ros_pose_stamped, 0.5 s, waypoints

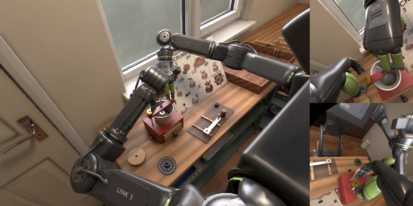R 493 -59 208, 0 0 -100, -71 71 0, 39, tips 15 20 124, 24 73 125, 7 74 125, -10 40 66, -21 39 60. L 494 65 209, 0 0 -100, -100 0 0, 39, tips 15 -20 125, 24 -74 125, 6 -74 125, -10 -40 67, -21 -39 59. Base. Camera 63 296 682, 62 -38 -69, -62 -77 -13
right_pose: {position: {x: 0.4929, y: -0.0588, z: 0.2080}, orientation: {x: 0.382, y: -0.924, z: 0.001, w: 0.003}}
right_gripper: {position: 0.0388}
right_thumb: {thumb_x: 0.0149, thumb_y: 0.0197, thumb_z: 0.1240}
right_index: {index_x: 0.0241, index_y: 0.0734, index_z: 0.1251}
right_middle: {middle_x: 0.0066, middle_y: 0.0736, middle_z: 0.1250}
right_ring: {ring_x: -0.0098, ring_y: 0.0400, ring_z: 0.0657}
right_little: {little_x: -0.0213, little_y: 0.0388, little_z: 0.0596}
left_pose: {position: {x: 0.4936, y: 0.0654, z: 0.2092}, orientation: {x: -0.706, y: 0.708, z: 0.001, w: 0.002}}
left_gripper: {position: 0.0388}
left_thumb: {thumb_x: 0.0152, thumb_y: -0.0200, thumb_z: 0.1245}
left_index: {index_x: 0.0237, index_y: -0.0738, index_z: 0.1254}
left_middle: {middle_x: 0.0060, middle_y: -0.0737, middle_z: 0.1254}
left_ring: {ring_x: -0.0100, ring_y: -0.0401, ring_z: 0.0665}
left_little: {little_x: -0.0214, little_y: -0.0391, little_z: 0.0593}
base: {forward: 0.0000, left: 0.0000, turn_left: 0.000}

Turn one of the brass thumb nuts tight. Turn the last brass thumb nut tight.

right_pose: {position: {x: 0.4929, y: -0.0592, z: 0.1871}, orientation: {x: 0.381, y: -0.925, z: 0.001, w: 0.003}}
right_gripper: {position: 0.0324}
right_thumb: {thumb_x: 0.0149, thumb_y: 0.0247, thumb_z: 0.1240}
right_index: {index_x: 0.0241, index_y: 0.0684, index_z: 0.1251}
right_middle: {middle_x: 0.0066, middle_y: 0.0686, middle_z: 0.1250}
right_ring: {ring_x: -0.0098, ring_y: 0.0404, ring_z: 0.0655}
right_little: {little_x: -0.0206, little_y: 0.0390, little_z: 0.0591}
left_pose: {position: {x: 0.4939, y: 0.0655, z: 0.1880}, orientation: {x: -0.706, y: 0.708, z: -0.003, w: 0.003}}
left_gripper: {position: 0.0310}
left_thumb: {thumb_x: 0.0152, thumb_y: -0.0260, thumb_z: 0.1245}
left_index: {index_x: 0.0237, index_y: -0.0678, index_z: 0.1254}
left_middle: {middle_x: 0.0060, middle_y: -0.0677, middle_z: 0.1254}
left_ring: {ring_x: -0.0101, ring_y: -0.0402, ring_z: 0.0666}
left_little: {little_x: -0.0211, little_y: -0.0391, little_z: 0.0593}
